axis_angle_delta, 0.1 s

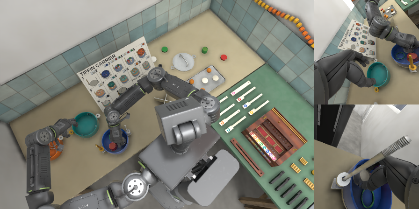R 331 124 849, 0 0 -100, -80 61 0, 32, tips 13 17 104, 20 61 106, 5 61 106, -9 36 47, -18 35 43. L 481 268 1034, 0 0 -100, -34 94 0, 43, tips 13 -12 104, 20 -67 105, 6 -67 105, -8 -34 55, -18 -33 50. Base. Camera 4 165 2026, 26 -26 -93, -71 -71 0

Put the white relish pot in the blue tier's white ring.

right position: 0.0 0.0 -0.5; rotation: 0.20 -0.97 0.15 0.1; gripper: 1.6; thumb: 0.1 1.3 -0.3; index: -0.1 -0.6 -0.1; middle: 0.0 -0.6 -0.1; ring: 0.0 0.0 0.0; little: 0.1 -0.1 0.1
left position: 0.0 0.0 0.0; rotation: 0.84 0.54 0.07 0.1; gripper: 4.3; thumb: 0.0 0.0 0.0; index: 0.0 0.0 0.0; ring: 0.0 0.0 -0.1; little: 0.0 0.0 -0.1
base: 0.0 0.0 0.0
